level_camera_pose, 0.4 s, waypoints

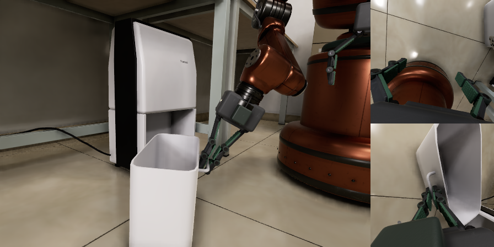R 59 187 503, -45 89 3, -89 -45 5, 6. L 437 -16 517, 0 100 0, -81 0 59, 138. Camera 335, 1 17 99, 100 -3 0
R515547376455589503411455505006 L609496379500600500419500559138

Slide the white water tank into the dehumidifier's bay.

R517536385453588507413452513000
